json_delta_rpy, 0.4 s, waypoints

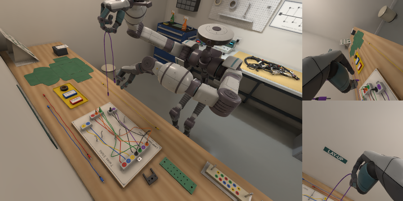R 837 -244 564, 42 0 -91, 91 0 42, 0, tips 25 57 133, 28 72 135, 9 56 79. L 775 -254 233, 60 -10 -80, 0 99 -13, 10, tips 21 -36 153, 23 -79 155, 8 -54 93. Base. Camera 1207 352 777, -59 -45 -67, -68 72 11

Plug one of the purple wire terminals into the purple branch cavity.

{"right": {"position": {"x": -0.2, "y": -0.1, "z": 0.0}, "rotation": {"roll": -0.3, "pitch": 0.3, "yaw": -0.1}, "thumb": {"thumb_x": 3.4, "thumb_y": 19.5, "thumb_z": -14.0}, "index": {"index_x": 3.1, "index_y": -19.3, "index_z": -12.0}, "middle": {"middle_x": 0.0, "middle_y": 0.0, "middle_z": -0.1}}, "left": {"rotation": {"roll": -0.3, "pitch": -0.1, "yaw": 0.4}, "thumb": {"thumb_x": 0.0, "thumb_y": 0.4, "thumb_z": -0.1}, "index": {"index_x": -0.1, "index_y": 0.1, "index_z": 0.0}, "middle": {"middle_x": 0.0, "middle_y": 0.1, "middle_z": -0.8}}, "base": {"forward": 0.0, "left": 0.1, "turn_left": 0.0}}
